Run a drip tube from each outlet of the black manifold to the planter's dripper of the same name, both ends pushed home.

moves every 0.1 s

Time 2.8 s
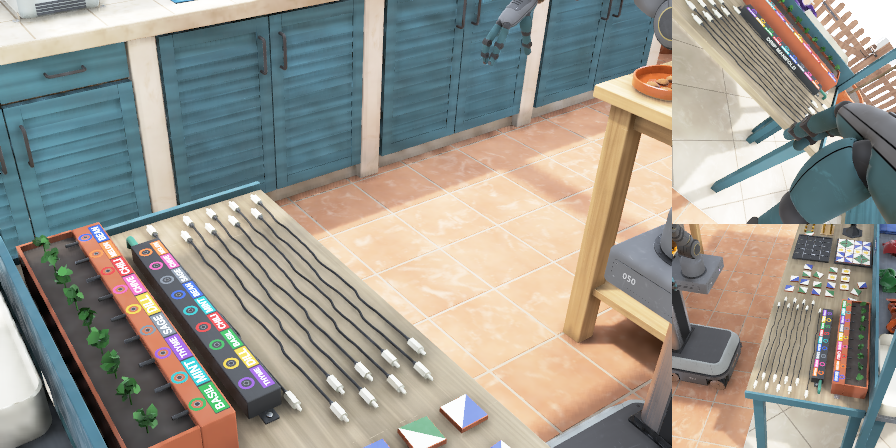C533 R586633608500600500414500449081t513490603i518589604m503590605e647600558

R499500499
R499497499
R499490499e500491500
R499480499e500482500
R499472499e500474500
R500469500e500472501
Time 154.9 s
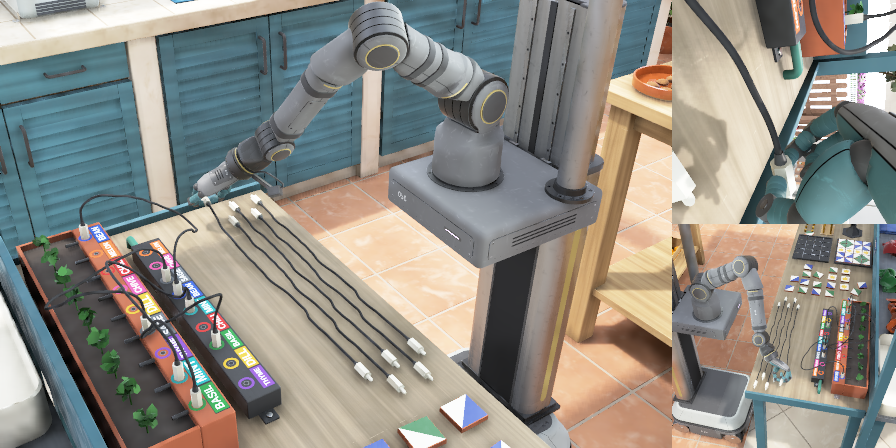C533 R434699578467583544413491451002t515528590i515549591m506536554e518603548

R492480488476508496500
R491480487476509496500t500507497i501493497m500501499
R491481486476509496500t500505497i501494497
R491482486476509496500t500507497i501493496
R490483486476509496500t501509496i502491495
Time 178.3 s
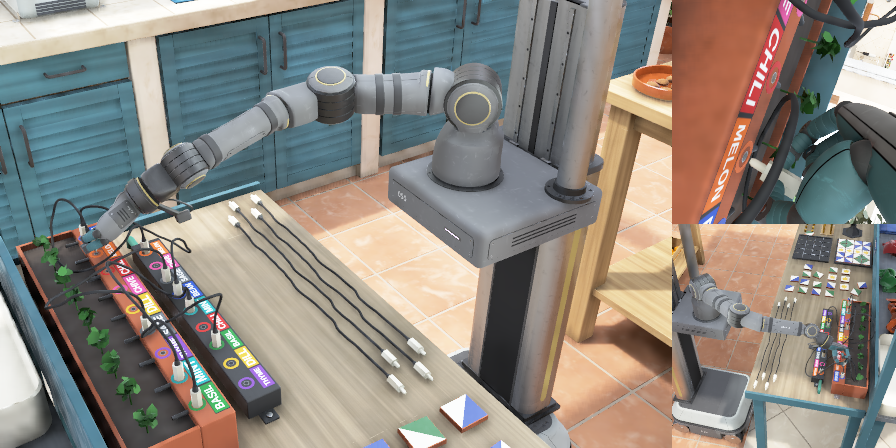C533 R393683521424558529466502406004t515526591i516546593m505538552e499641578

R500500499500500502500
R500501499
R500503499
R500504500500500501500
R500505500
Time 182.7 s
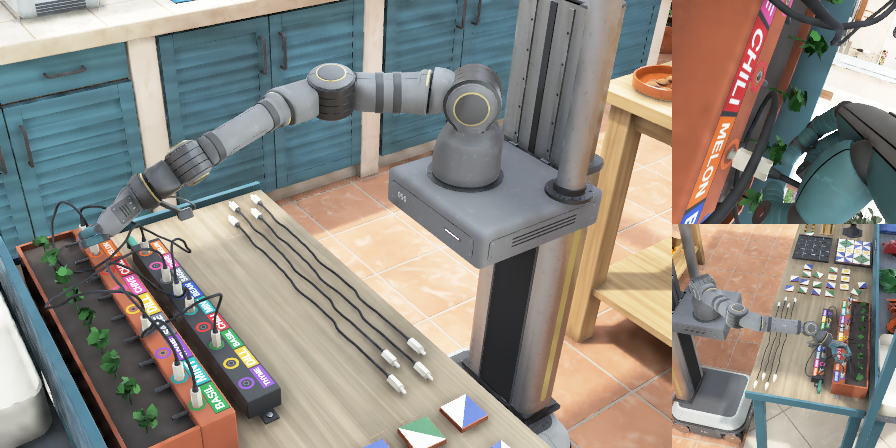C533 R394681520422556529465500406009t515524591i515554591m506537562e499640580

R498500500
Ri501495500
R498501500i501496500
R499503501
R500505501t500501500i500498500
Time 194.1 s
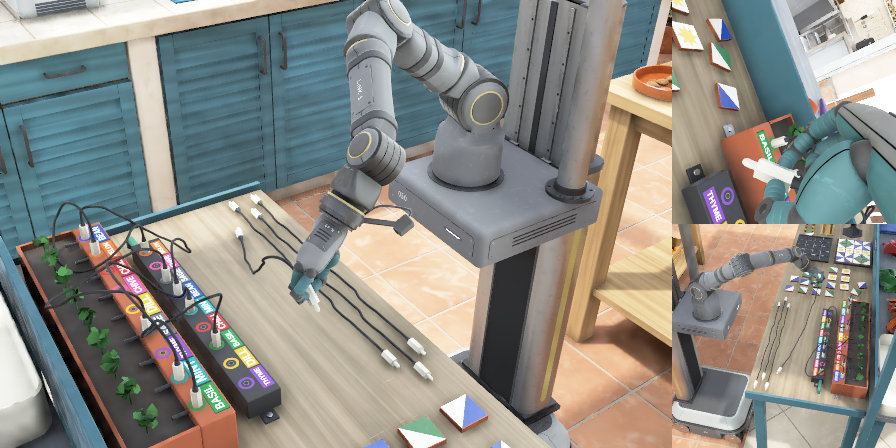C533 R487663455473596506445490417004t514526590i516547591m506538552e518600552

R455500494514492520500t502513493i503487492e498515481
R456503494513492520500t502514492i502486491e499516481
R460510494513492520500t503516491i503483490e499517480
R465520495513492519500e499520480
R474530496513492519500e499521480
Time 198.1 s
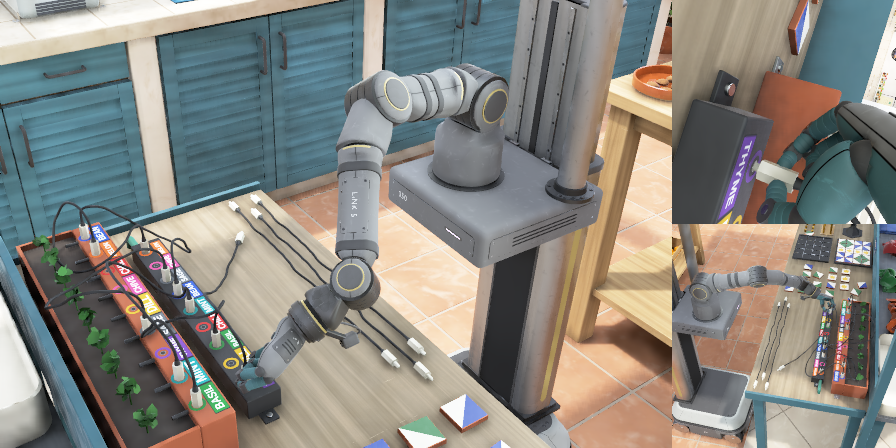C533 R465697453425561526467500406004t513526590i516547592m506538552e517625532

R500504502t502508496i502491495
R500502502t500500499i500499500
R499501502t500499500i500501500
R499499502t500498501i499501500
R499494502t500497500i499501499
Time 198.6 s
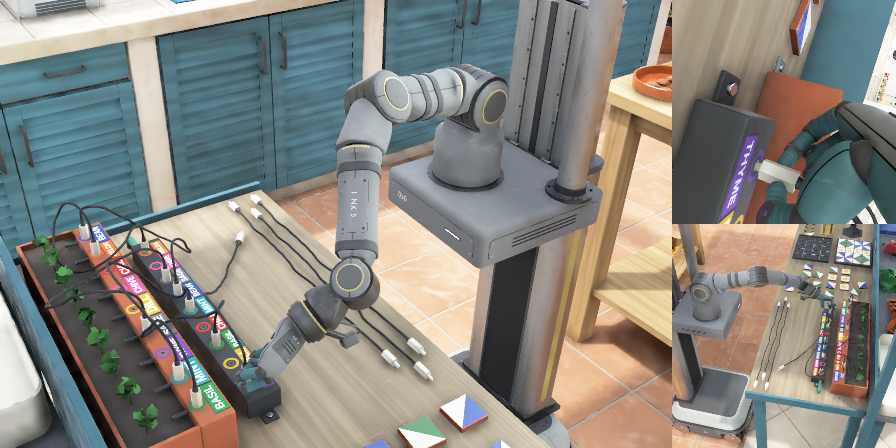C533 R465697453426561527467501406006t513525590i516549592m506538552e517625532

R500489501t500496500i499502499
R500486501499500500500t500496500i500503500
R500486501t500499500i500503500
R499489501t501502500i500504500m500499504
R499493501t501503500i499503500m500498506
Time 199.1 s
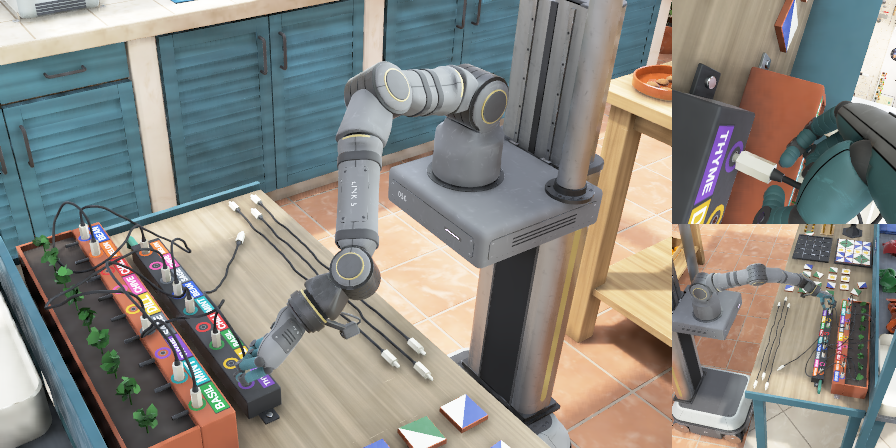C533 R465692453426562526467500406010t513522590i515553592m506537554e517622533

Rm500499507
Rt501501500m500500505
Rm500500504
hold
R500499500
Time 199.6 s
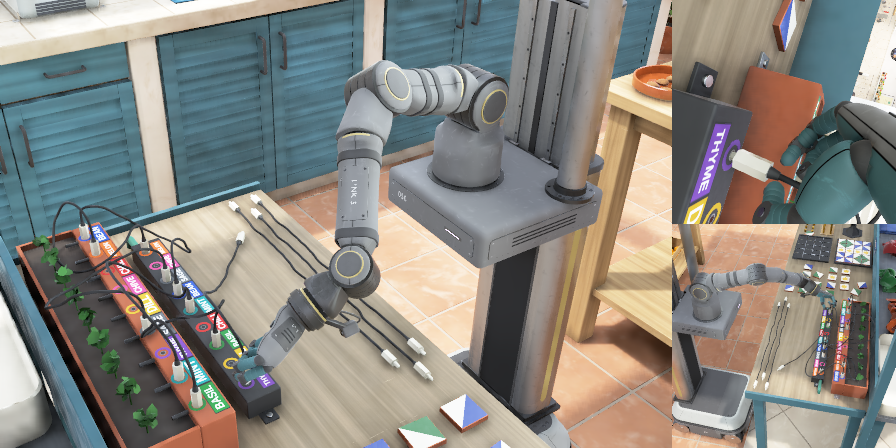C533 R465692453426562526467500406009t514524590i515554592m506536562e517621533

hold
hold
hold
R500500502t500505500i500495500
hold
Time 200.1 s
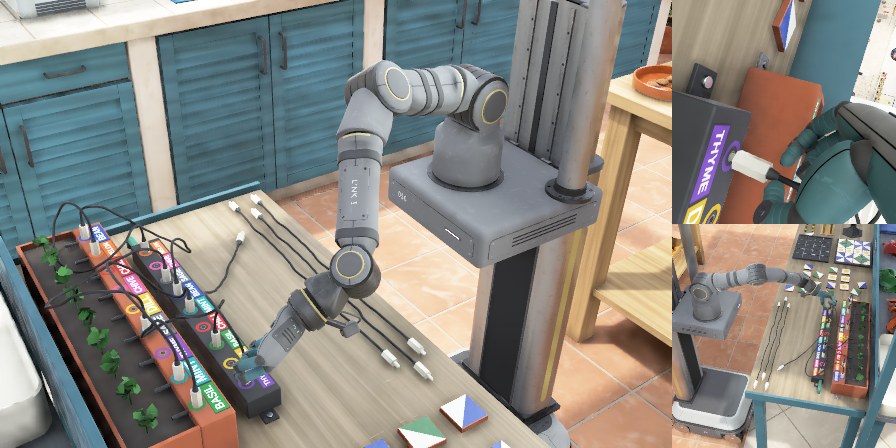C533 R465692453426562526467500406006t514526590i515552592m506536562e517621533

R500501502i500495500
Ri500496500
R500502501
R500504501t500501500
R499506501t500498500i500499499
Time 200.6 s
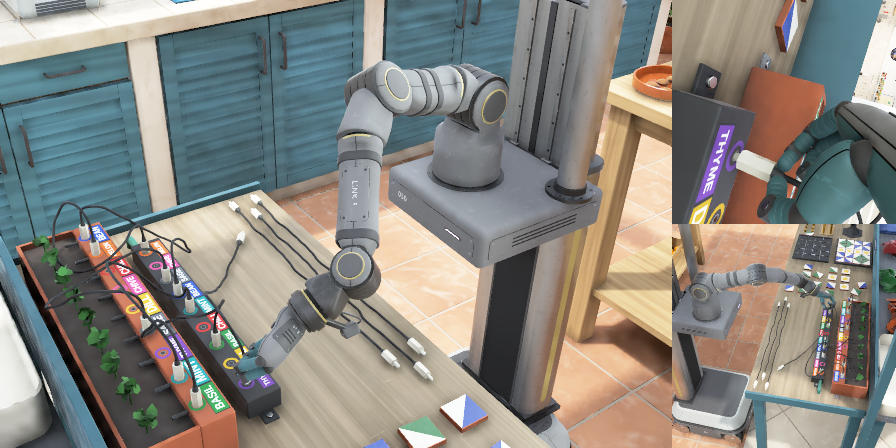C533 R465692453426561526467500406001t514529590i515548592m506536562e517621533

R499507501t501504498i501494497
R498509501t503511495i503488493m500500498
R498511501t504517491i504483489m500500497
R499514501t504515492i504484489
R499516501t504514493i503485490m500500497
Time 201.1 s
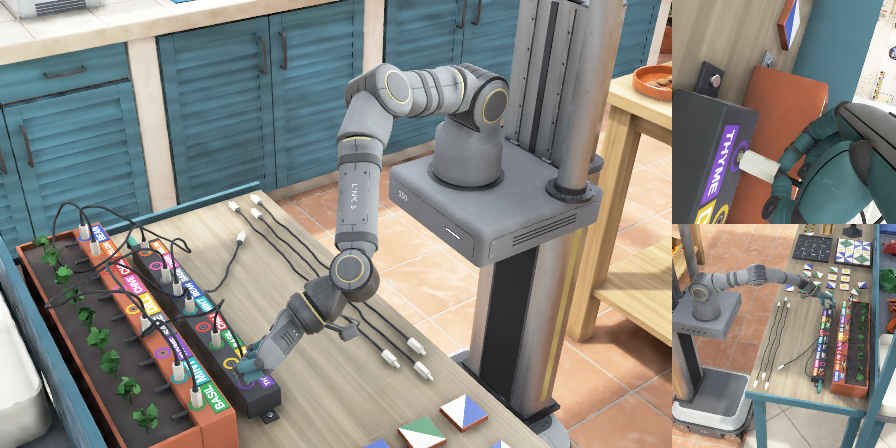C533 R465694453425561526467499406000t511530588i515547592m506536559e517622533

R500517501i503485491m500500497
R500517502t505512495i503486491
R499514503m500500497
Ri503486492
Ri503485491m500500498
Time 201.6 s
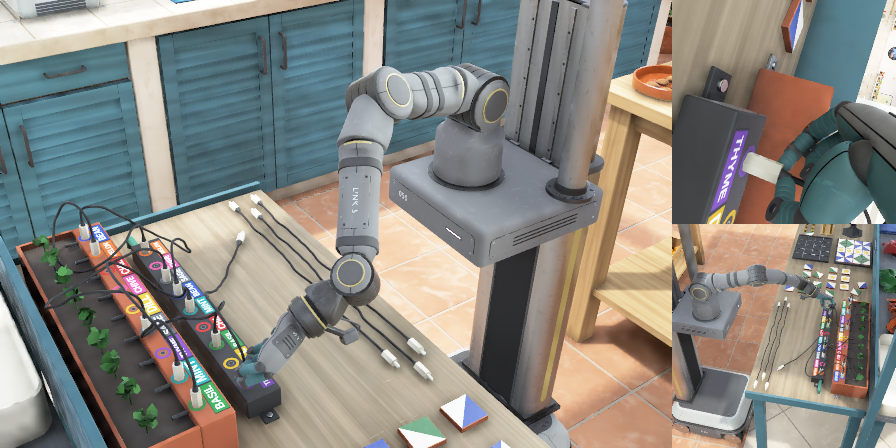C533 R465695453425561526467499406000t510531587i515548592m506536555e517624532

Rt506512495i503484490m500501498
Rt507513495
hold
R499509502t507511496i503486491
R499503501t506503500i501495496m500499504
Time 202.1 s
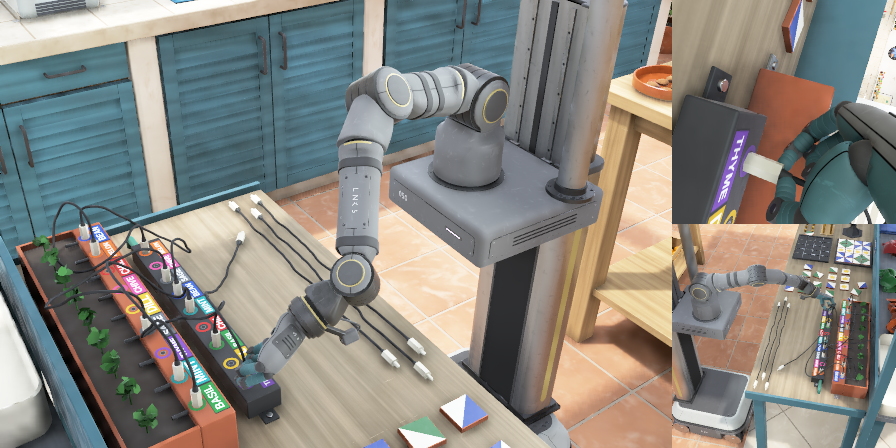C533 R465695453425561526467499406000t509531587i515548592m506537553e517624532

R503496500t505494504i499506499m500498506
R509490498t505490503i499510500m500499507e501494501
R518480495t505492503i499507500m500500505e503489501
R524467492t502489501i499509500m500501504
R528454491500502500500t499489501i498511500
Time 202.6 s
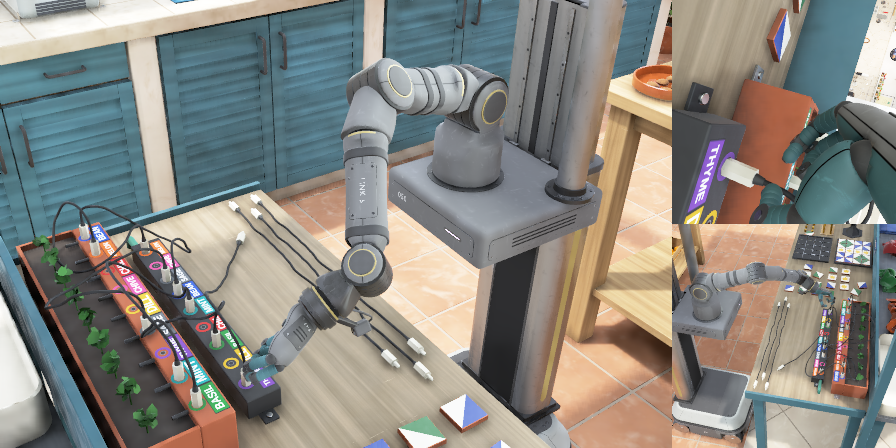C533 R470688451426562526467500406015t515520591i514559591m506536562e518620533

R529443490500506500500t498486502i498515503
R526439498499510500500t498486506i499514506
R520439512499514499500t499491504
R510450532499517499500t499495503e507469517
R499467551499519499500t500498501e500470526
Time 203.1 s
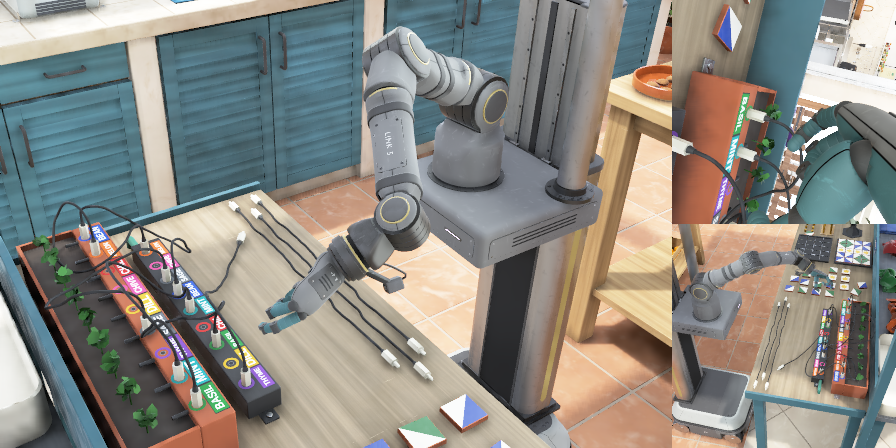C533 R479666455431563537452499412039t513505596i513575597m506537563e524608534

R489484563498520499500
R483496569498520499500
R479501572499520499500
R478504573499520499500
R478504573499521499500e498483531
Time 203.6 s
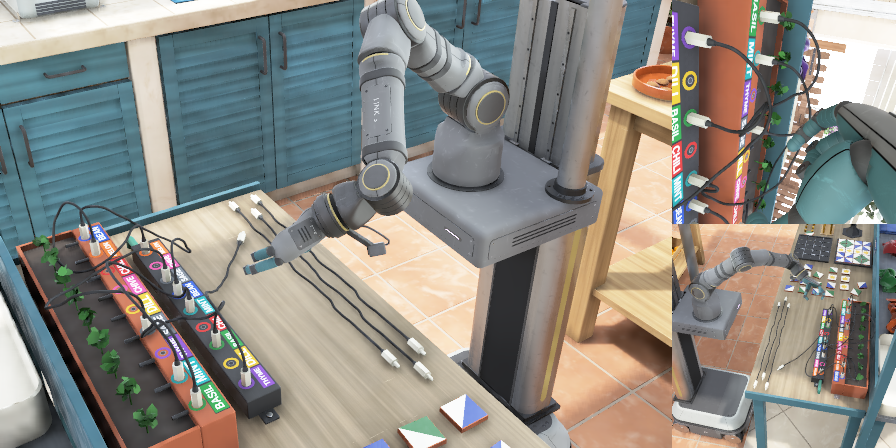C533 R473664483444564552431498428039t513504596i513575597m506537563e523598547

R478505572499521499500e498485531
R479505572499521499500e500487530
R479504572499520499500e502486529
R479504572498520499500
R479504572498520499500
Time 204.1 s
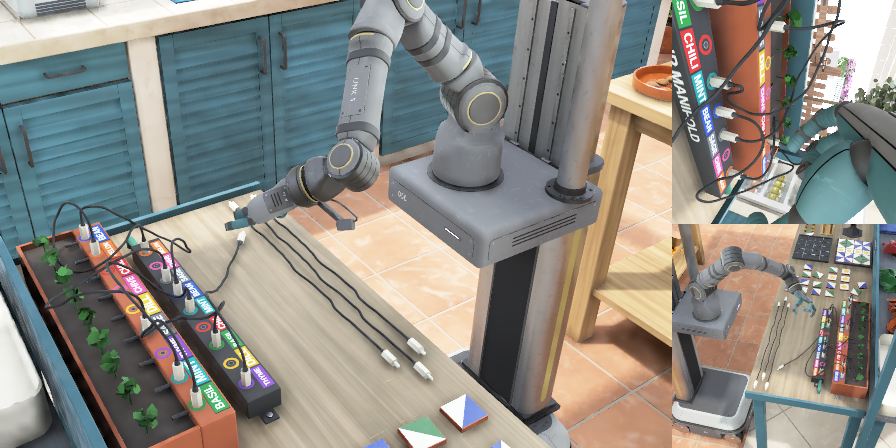C533 R465666512461567564413498450039t513504596i513575597m506537563e523591559

R479505571498520499500
R479506571499520498500
R479512569499520498500t500505495i500494494e498499521
R480521567499520499500t501511494i501489494e490506518
R482534560499520499500t501512495i501488495
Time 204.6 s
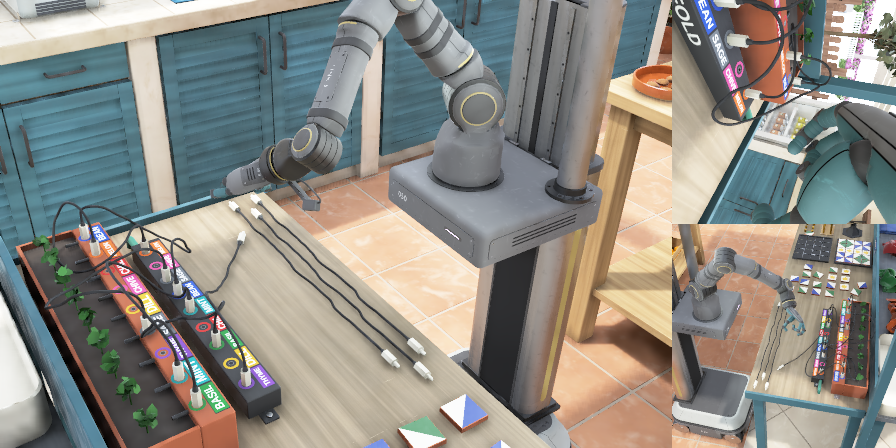C533 R457671540481568571403498476028t513511592i513567592m506537563e524589568

R484546551498520499500t501511498i501490499
R487555540498520499500t500504499i500495500
R490558531498519499500i500496500
R492552524499517499500
R494543517499515499500t500501500i500498500e476533497
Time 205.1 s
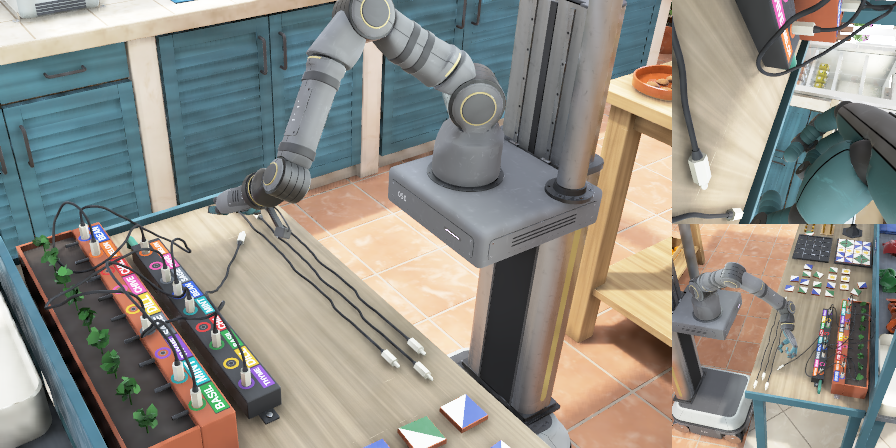C533 R453692555502570571400500503018t514517590i514559592m506537563e512601569

R496530512499511500500t500503500e483525499
Rt500501500i500497499
Rt501507498i502491497m500500498
Rt500501500i500499500m499500500
Rt501501500i500503501
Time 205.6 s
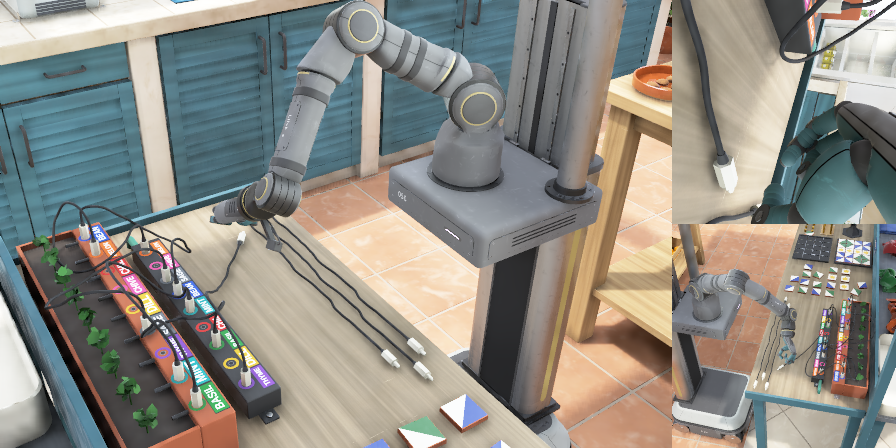C533 R453698557507571570401500510011t514522590i515554591m505536562e508607569

R500500500t500499501m500500501
hold
hold
R500500500
R500500499
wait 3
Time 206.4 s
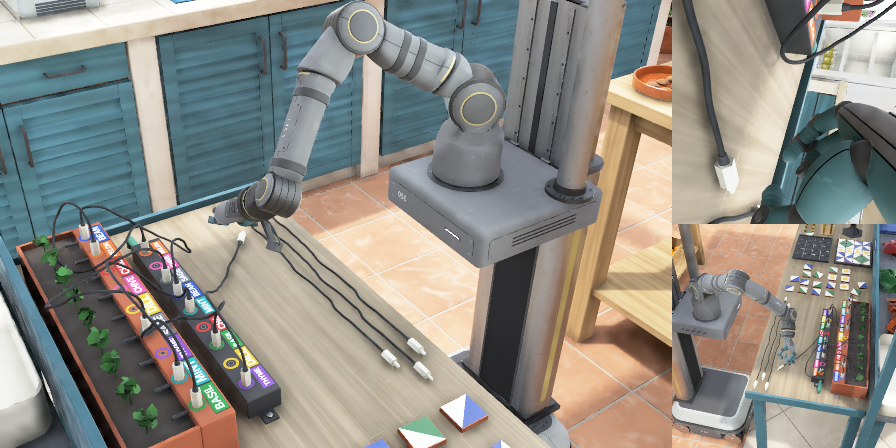C533 R453698557507571570401500510013t514521591i515558592m505537562e508607569

R500505502
R501511504
R501517505
R501521506
R501522506500499500500
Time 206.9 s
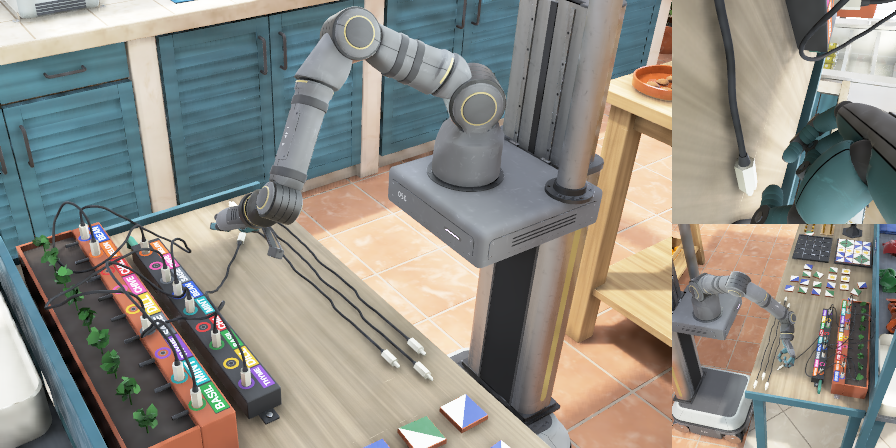C533 R453703558507571570401500510013t514521590i515558592m505537562e507609568

R501523505
R501518504
R501513502t501503500i500497500
R500507501t500505500i500495500
R500504501i500495500
